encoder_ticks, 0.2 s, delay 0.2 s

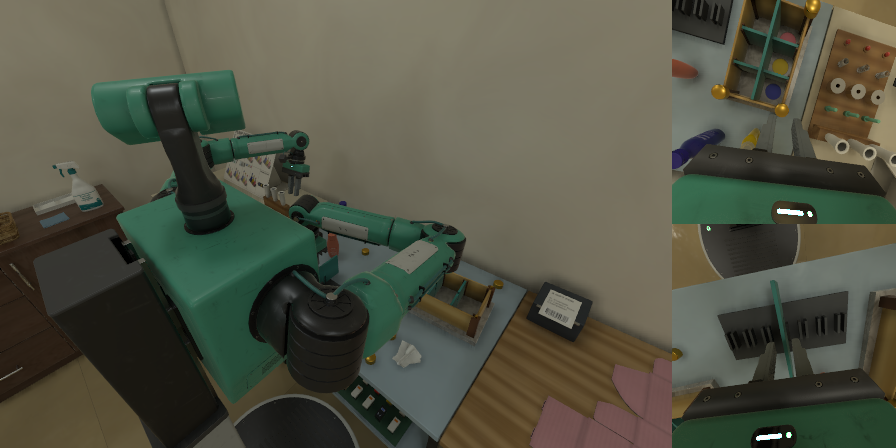R joints 77 -1 -91 110 -103 94 -70, 350 132 119, -1 0 -100, -1 100 0, 24. L joints 91 63 -94 85 99 -103 29, 560 469 184, -31 -3 -95, -9 100 0, 24. Torso joints 661. Base. Camera -91 -458 772, 57 60 -56, 70 -71 -6
2919,2036,1014,3299,878,3113,1255,24,3087,2763,976,3021,3178,879,2374,24,661,0,0,2048

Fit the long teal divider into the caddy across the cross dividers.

2909,2038,1000,3295,863,3102,1251,24,3087,2763,976,3020,3178,879,2374,24,661,0,0,2048
